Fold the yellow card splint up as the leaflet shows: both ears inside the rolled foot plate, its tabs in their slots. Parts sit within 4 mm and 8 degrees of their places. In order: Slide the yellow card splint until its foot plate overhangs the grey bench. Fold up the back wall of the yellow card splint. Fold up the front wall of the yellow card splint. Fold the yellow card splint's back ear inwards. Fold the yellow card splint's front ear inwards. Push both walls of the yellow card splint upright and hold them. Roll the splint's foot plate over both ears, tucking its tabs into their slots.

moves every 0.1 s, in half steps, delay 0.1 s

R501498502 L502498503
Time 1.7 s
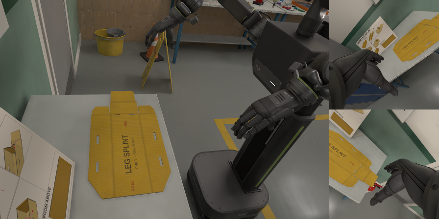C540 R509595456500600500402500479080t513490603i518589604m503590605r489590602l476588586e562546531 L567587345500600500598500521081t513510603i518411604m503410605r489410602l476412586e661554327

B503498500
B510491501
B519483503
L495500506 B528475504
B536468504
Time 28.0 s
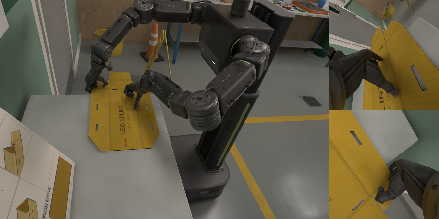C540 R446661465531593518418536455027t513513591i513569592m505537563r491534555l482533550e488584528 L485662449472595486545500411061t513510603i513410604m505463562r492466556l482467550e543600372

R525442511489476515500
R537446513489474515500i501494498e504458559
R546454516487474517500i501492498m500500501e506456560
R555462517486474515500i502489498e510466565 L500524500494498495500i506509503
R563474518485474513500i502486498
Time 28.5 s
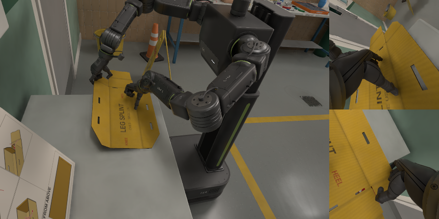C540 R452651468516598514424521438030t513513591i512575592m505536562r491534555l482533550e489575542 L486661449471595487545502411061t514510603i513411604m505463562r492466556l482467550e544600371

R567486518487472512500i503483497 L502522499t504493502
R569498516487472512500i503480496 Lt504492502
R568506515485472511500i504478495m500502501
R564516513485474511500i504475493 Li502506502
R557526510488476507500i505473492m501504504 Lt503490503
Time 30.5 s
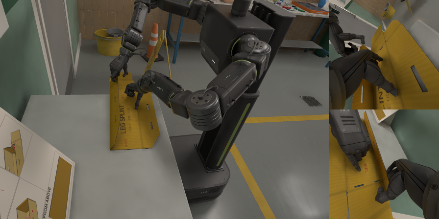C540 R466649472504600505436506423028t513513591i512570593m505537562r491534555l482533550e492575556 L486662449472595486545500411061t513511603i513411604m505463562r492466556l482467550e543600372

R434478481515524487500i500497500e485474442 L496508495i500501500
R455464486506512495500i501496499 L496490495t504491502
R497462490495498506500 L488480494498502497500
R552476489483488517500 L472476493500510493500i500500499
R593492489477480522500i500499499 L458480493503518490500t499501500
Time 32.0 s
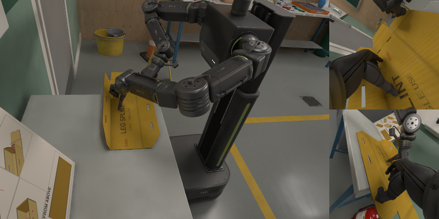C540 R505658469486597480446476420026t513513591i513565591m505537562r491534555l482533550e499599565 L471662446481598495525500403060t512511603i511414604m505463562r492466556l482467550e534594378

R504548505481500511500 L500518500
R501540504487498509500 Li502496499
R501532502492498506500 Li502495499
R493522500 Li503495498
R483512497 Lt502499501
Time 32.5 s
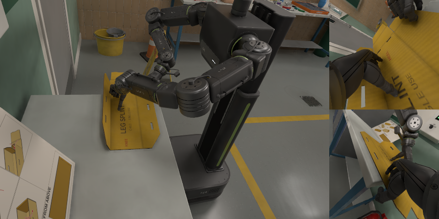C540 R505666469481594471448465422025t513513591i513565591m505537562r491534555l482533550e504608568 L471662446481598495525500403061t512511603i511412604m505463562r492466556l482467550e534594378

R473504497
R469502495 Lt502498501i503495499
R472494496e488482494
R480478497502502499500i499501502 Li504495498
R487462499t500501500
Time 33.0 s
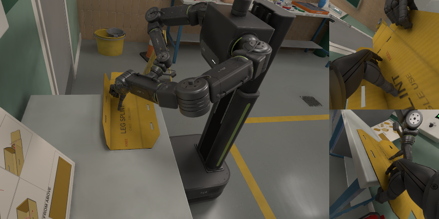C540 R500666468481594471448465422027t514512591i513565591m505537562r491534555l482533550e503606568 L471662446481598495525500403063t512512603i512409603m505463562r492466556l482467550e534594378

R486448498503502498500i500501500 Lt503498501
R479442495503504498500i500500499 Lt503497501i504499500
R470440492505506496500t498503499 Li503501501
R459442491505508496500 Lt504495502i504502502
R447448489506510498500e479448488 Li505504502
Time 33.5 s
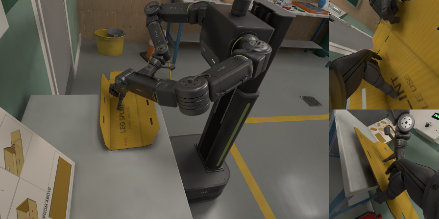C540 R496654468482595474444468423028t516510591i513566591m505537562r491534555l482533550e500598568 L470661446480598494526499403066t508514602i510407601m505463562r492466556l482467550e534594379

R439456488504512499500t496505498e481454484 Lt508493503
R431466486503514498500t495506498e481458481 Lt511492503i508506503
R425480485503516498500 L509524499499502496500t513491504i509507504
R422492485503518498500t493507497 Lt515490504i510509505
R427500489503520498500 Lt516490504i510511505
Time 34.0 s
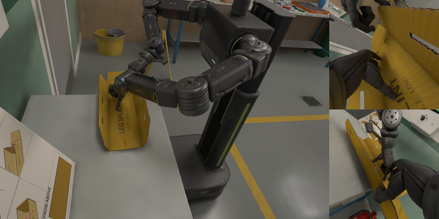C540 R483649466481596478436471429026t515512591i513566591m505537562r491534555l482533550e496591564 L470662446481598494526499403067t507513602i510405601m505463562r492466556l482467550e534594379

R434508491503522498500t494506497 Lt516490504i509512505
R444512491503520498500 L511514502t515489504i508513505
R452518493502518499500 Lt513489503i507514505
R462520496503514500500t498503498 Li505514505
R473518497503510500500t499501499 Li505515505
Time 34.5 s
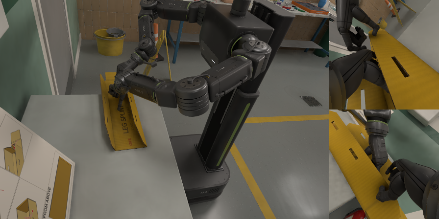C540 R471651465480596483426474438022t512517588i513566591m505537562r491534555l482533550e494592559 L470662446481598494526499403064t514511603i515407602m505463562r492466556l482467550e534594379

R484510499500506500500t499500500e496502488 Li504516505
R492506499t500499500 Lt509489503i503517505
Rt500498501
Rt501498501 Lt508489503
Rt502498501 Li502517504
Rt502497501
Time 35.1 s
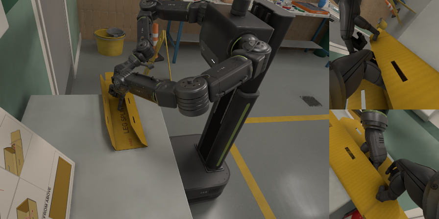C540 R469652465480596483424474440023t513515589i513566591m505537562r491534555l482533550e494592558 L470662446481598495525500403063t514512603i515408603m505463562r492466556l482467550e534594379

R498498501500494500500t503497501 Lt507488503
R498488501500482500500 Li501516504
R514476502501472502500t502498501 Li501516504
R539470506500468503500 Lt507488503
R564470513498468504500 Lt507488503
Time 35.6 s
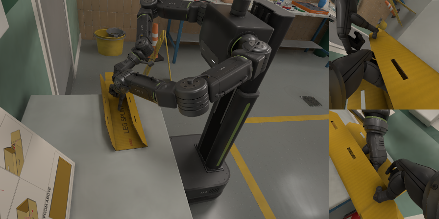C540 R472649465481596481433473431027t518511591i513566591m505537562r491534555l482533550e495589562 L470662446481598495525500403063t514511603i514409603m505463562r492466556l482467550e534594379

R579480517495468504500t499501500e521490542
R573478519497474502500e519486540 Lt507487503
R553460518t498502499e516474535 Li501516504
R531454515499492498500e512470523 Lt506487503
R516468508t497501500e507478512
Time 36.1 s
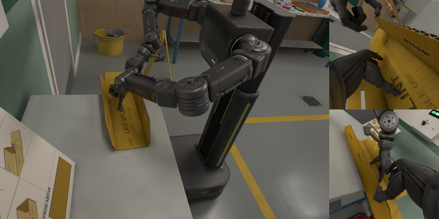C540 R485642469483596476445470422026t516513590i513566591m505537562r491534555l482533550e499585570 L470662446481598495525500403063t513511603i513409603m505463562r492466556l482467550e534594379

R507486502e502486506
R502496499500500500500
Rt499500500
Lt506486504
hold
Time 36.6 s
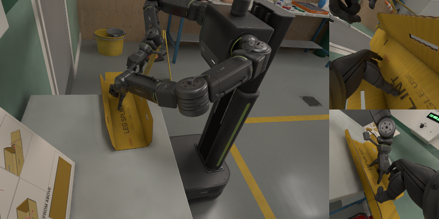C540 R485640469483596476445470422025t514513590i513566591m505537562r491534555l482533550e499584570 L470662446481598495525499403063t513511603i513409603m505463562r492466556l482467550e534594379

hold
Rt500500501i500501502m500499501 Li501516504
Rt500496507i500506509m499501512r500500503l500500501
Rt501488512i502515513m499511529r499503524l501497512
Rt500480512i503520510m498537540r498526544l499510533
Rt501481507i504516504m499546531r496547542l495537539
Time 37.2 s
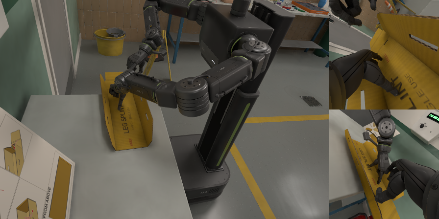C540 R486640469483596476445470422040t514506600i514577603m504540582r491532569l483530557e499584570 L470662446481598495525500403062t513510603i513409603m505463562r492466556l482467550e534594379

Rt499487501i502508500m499542515r499548525l494554524
Ri502503500m500524502r499536505l494545506 Lt505487503
Rl499522496
Rr500509498l500508497
Rt499500500l500505497
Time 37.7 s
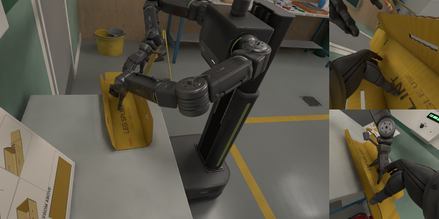C540 R486640469483596476445470422080t513490603i517590604m503589605r489588603l477584588e499584570 L470662446481598494525499403062t513511603i513409603m505463562r492466556l482467550e534594379

Rm500501500
hold
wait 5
R467500499505506496500t500503501i500496501m500496500r500495500l500496502 L503498498i502516504
R436500500507514492500t500509501i500490501m500490500r500490500l500491504 L505482494
R412500498510518490500t500511501i500488501m500488500r500487500l500490504 L514476475499496498500t505489503
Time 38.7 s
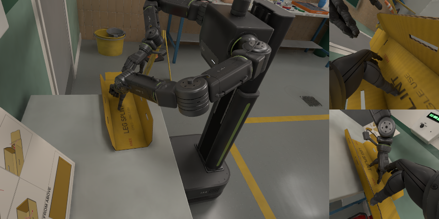C540 R483641469484596477444472422080t513491604i518587605m503588605r489588602l477583588e498582569 L471661446481598494525499403055t514506605i513414604m505463562r492466556l482467550e534594378

R409498497512520489500t500512500i500487500m500488500r500487500l500495502 L524478455500492497500t502496501
R409498497512520489500t500504500i500498500m500499500r500494500l500501500e479466458 L534484441501490494500t497508498i499493499
R410496499512520489500t501519500i500490500m500495500r500495500l499501500e480466455 L537492436502490493500t495511497i498488498
R407498498510520490500t500504500i500497500m500496500e480466453 L536500434502490493500i498488497
R406498500512522489500t500513499i500493500m500496500l500499500 L532506439501490494500t497506498i499494498
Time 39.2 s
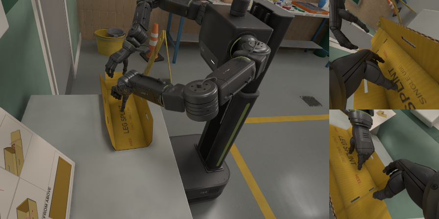C540 R462641469490599487431484430052t513509605i518572606m504576605r489574602l477575592e494575561 L476658435485599494531499405055t514506604i513415605m505463562r492466556l482467550e543591369

R406500500512522489500t499495500i500501500m500498500 L524516458t499503499
R406498500513520491500m500499500 L513524478
R406498500511520492500t500494500 L505528494
R411502500511520492500 L503526500
R437514502508514494500i500501500e488506449 L501518502500500500500i500498499
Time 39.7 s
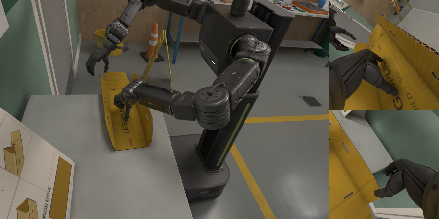C540 R441641469498600497420497440052t512507605i518571605m504572605r489572602l477574592e490572548 L479662428487599494534499406060t513511603i512413604m505463562r492466556l482467550e547593367

R466532500505508496500e492514466 Li501498499
R488544501
R502546503 Li502497499
R515534504 Li503497499
R526524506 Li503496499
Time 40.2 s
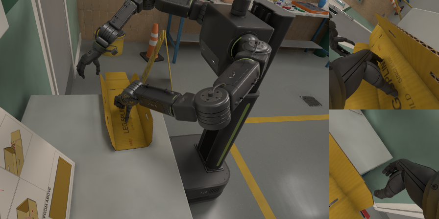C540 R436648469500600500417500444052t513507605i518572605m504572605r489572602l477574592e489576544 L479662429486599495534500406061t512512603i511413604m505463562r492466556l482467550e547593367

R538512507 Lt501498501
R545506507t501499500 Li503496499
R551504502 Lt502498501
R552502497t502498500e503494510 Li503497499
R547500486
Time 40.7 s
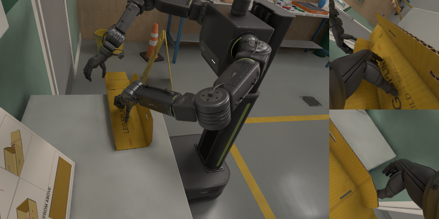C540 R445650470500600500417500444052t511508604i518572605m504572605r489572602l477574592e490576548 L479662428486599495534500406061t512511603i512411604m505463562r492466556l482467550e547593367

R538500477 Li503497499
R529500469
R521500467t503498500
R512500476
R505500486 Li504496499
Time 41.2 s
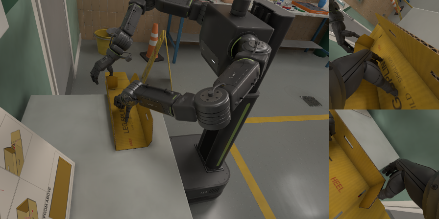C540 R452650465500600500417500444054t511506604i518572605m504572605r489572602l477574592e489576545 L479662428486599495534500406061t513511603i512412604m505463562r492466556l482467550e547593367

Rt504500500
hold
hold
Rt504500501
Rt504500501 Li503498499
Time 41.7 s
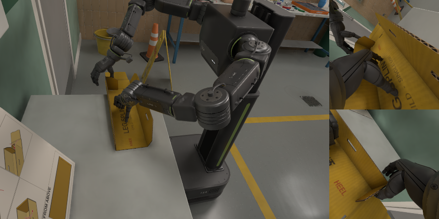C540 R452650464500600500417500444053t512506604i518572605m504572605r489572602l477574592e489576544 L479662428486599495534500406062t513511603i513410603m505463562r492466556l482467550e547593367

R502500499t502501500i500497500m500496500r500496500l500496500
R505500494t501499500i500491500m500490500r500490500l500490500 Lt501498500
R508500487t500498500i500489500m500488500r500488500l500488500 Li502499500
R508500484t501498500i500488500m500488500r500488500l500489500
R507500485i500487500m500488500r500488500l500489500 L503514500t502496501i502501501
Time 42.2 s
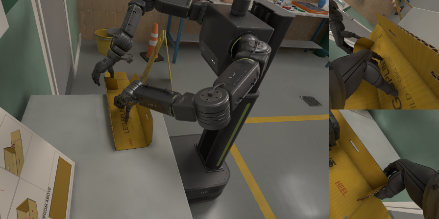C540 R453650463500600500417500444045t511505605i518563606m504562605r489562602l477564592e489576543 L479662428486599495534499406064t512512602i514408602m505463562r492466556l482467550e547593367

R505500486t502508500i500498499m500500499r500497500l500497500
R503500488t503524497i500494497m500500498 Li502503501
R503500488t504539491i500488495m500497497 Lt502496501i501504502
R502500489t505540487i499484494m500493497 Lt502495501
R502500489t502518495i499487496m500496499 Lt502494501i501505502
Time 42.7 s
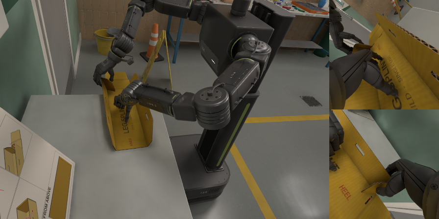C540 R454650460500600500417500444013t513528602i518552603m504555603r489557602l477559592e489577541 L479662428487599494534499406063t513511603i513408603m505463562r492466556l482467550e547593367

R502498486t501512495i499481492m500490498r500494500l500495500 Li501505502
R501498484t502514493i500478491m500490498r500490500l500491500 Lt502495500i501506502
R500498483t503518491i499478490 Li501506502
R500500480t502520490i498481491 Li501506502
R500500480t503523489i498481492m500493499r500493500l500492500 Lt502497501
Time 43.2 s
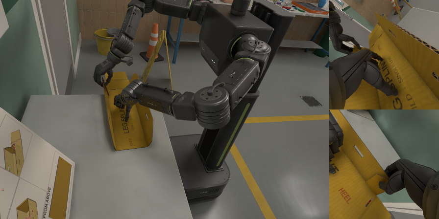C540 R453650458500600501416500445002t513531601i518546603m503544601r489549602l477551592e488577539 L479662429486599494534499406060t513510602i513410603m505463562r492466556l482467550e547593367

R500500483t502519492i499484494m500494500 Lt501497501i502505502
Rt502513496i500486495m501495500
Rt501507498i499490496m501498499
R505502489t500503500i499494498m501500500 Lt500496501i503502501
Rt500499500i499496498m500501500
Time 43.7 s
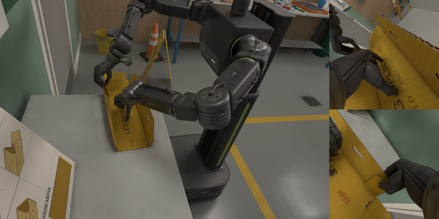C540 R452650457500600501416500445003t512529603i518545605m504543603r489543602l477544592e488577537 L479662429486599495534500406060t514510602i512413604m505463562r492466556l482467550e547593367

Rt501497501i500497499m500501501 Li503502500
Rt502497501i500498500m500502501 Lt499496500
Rt502497501i500499500
Rm500502501 Li502505502
Rt501502500i500496499m500499501r500496500l500497500 Lt498497501i502507503
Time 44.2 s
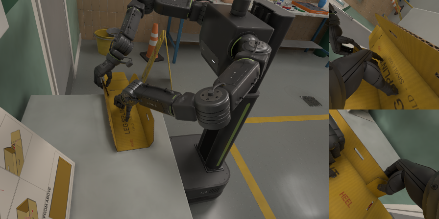C540 R453650455500600500417500444010t511523604i517546605m504545604r489543602l477544592e488577537 L479662428487599494534499406060t514509602i513411603m505463562r492466556l482467550e547593367

Ri500497500 Li503509503
Rt501502500 Li503510503
Lt497496501i502510503
Li502511503
Ri500498499 Li503512503
Rt500501500 Li503512503
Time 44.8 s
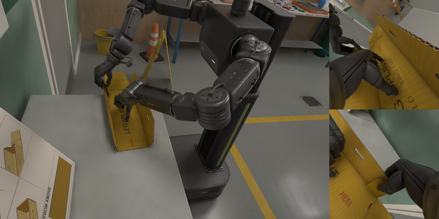C540 R453650455500600500417500444009t512523604i518546606m504544605r489539602l477541592e488577537 L479662429486599495534500406060t514510603i512413604m505463562r492466556l482467550e547593367

R500502503500498500500t500501500i500499500 Lt497496500
R499500508500496500500t500499500i500501500m500501500r500501500l500501500
R495500521t500498500i500501500m500502500r500502500l500502500e502494516 Lt497496500
R494500532t500497500i500502500m500503500r500503500l500503500e503492525
R494498539t500497500i500502500m500503500r500503500l500503500e506488535
R495492544t500495499i500507499m500509500r500507500l500507500
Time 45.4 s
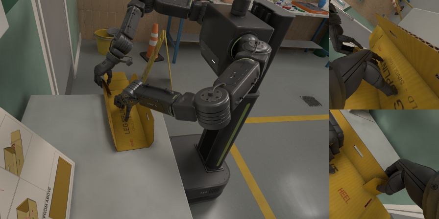C540 R452650459500600500418500443015t512520605i518549606m504546605r489541602l477543592e489576541 L479662429486599495534500406059t512509602i513413604m505463562r492466556l482467550e547593367

R495480541t500489499i500517498m500514500r499516500l500518500
R496468535t500486500i499521497m500518500r500525500l500524500
R497456527t500486500i499520498m500519500r500525500l500521501
R507452522t500492500i500510500r501517500l501515500
R540464531502506496500t500498500i500502501 Lt500498501
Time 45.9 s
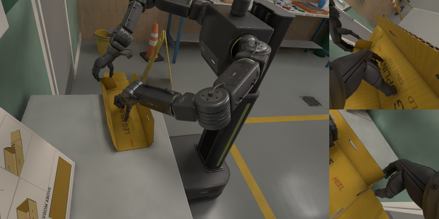C540 R451644467500600500418500443052t512505604i517572604m504568605r489568603l476569593e490572549 L479662429486599495534500406057t511508602i513413604m505463562r492466556l482467550e547593367

R572480541504512495500t500503500l501503499e516480545
R598494550502516493500l500502499e518484549 Lt501498501
R605498552502518493500l500501499
R608500553504518492500l500501499 Lt502498500
R608498553504518492500
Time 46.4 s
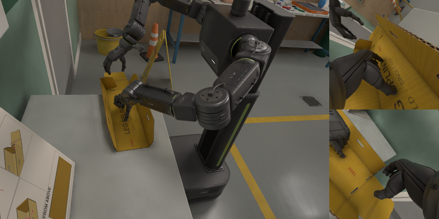C540 R468640477503600501413503451053t512506604i517572605m504572605r489572603l477572593e494569559 L479662429486599495534500406057t511508603i513414605m505463562r492466556l482467550e547593367

R609498554504516492500l500501500e519498540
R605500552504516492500e517498530 Li503511503
R597506548504516492500 Lt503498501
R581516540504514492500l499502499
R553536525l499502499
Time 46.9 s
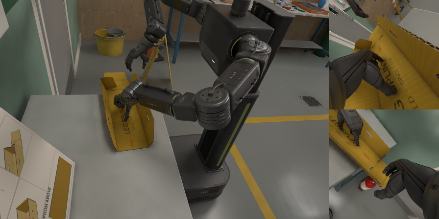C540 R491641488508600503408508462053t512507604i517572605m504572605r489572603l478572593e498570567 L479662429486599495534500406057t512508602i513414605m505463562r492466556l482467550e547593367

R521548509 Li504511502
R492546496l500501499 Lt504498500
R475534489 L503518498i504510502
R462518486e493502483
R456514480i501505500l500501500 Li503511503e494500505
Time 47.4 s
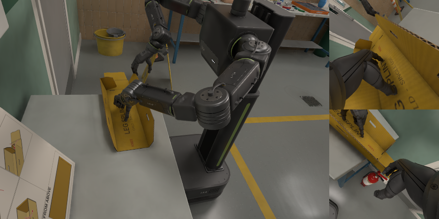C540 R493648489509600503407510465050t512507604i516567605m504571605r489572603l478570593e497574566 L479662429486599495534500406057t512508602i513414604m505463562r492466556l482467550e547593367

R453510470i502506500
R456508463i501504500m501502501
R468502459l499502499
R482500459i502503500l499503499
R495500459l500502499
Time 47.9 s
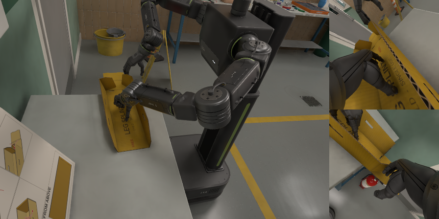C540 R484649483510599503407511465053t512507604i517572605m504572605r489572603l478570593e493574558 L479661429486599495534501406056t514508602i514415605m505463562r492466556l482467550e547593367

R502500462l500501499 Li502510502
R503500473
R502500486 Lt501499500
Ri500501500 Li501510502
Lt500499500
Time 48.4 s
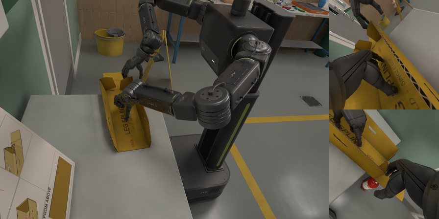C540 R484649477510599503407511465053t512507604i518573605m504572605r489572603l478568593e492574553 L479661429486599496534501406056t514508602i514415605m505463562r492466556l482467550e547593367

Ri500500501
Ri500499500
hold
R500500497t500505501i500498500m500496500r500497500l499504498
R500500490t500510500i500493500m500490500r500491500l499498498
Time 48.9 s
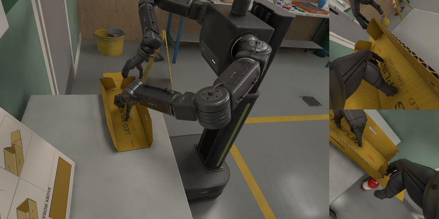C540 R484649477510599503407511465053t512507604i518572605m504572605r489572603l478568593e492574553 L479661429486599496534501406056t514508602i513415605m505463562r492466556l482467550e547593367

R501500482t500512500i500488500m500488500r500488500l499496498
R502500479t500511500i500489500m500488500r500488500
R503502480t500511500i500488500m500488500r500487500l499494499
R504502482t500509500i500494500m500494500r500494500l499490500
R505502484t500504500i501494500m500494500r500494499l500495500 Lt501499501
